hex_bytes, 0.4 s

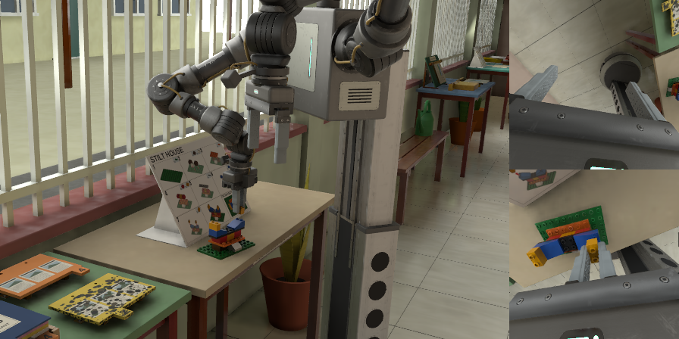R -25 608 1807, -1 100 0, 64 0 76, 14. L 31 259 1114, 0 100 0, -39 0 92, 110. Base. Camera 725, 1 26 97, 100 -4 0

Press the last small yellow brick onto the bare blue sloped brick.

7EC81485F7FE8017E7FF1800800800800800800000800800800
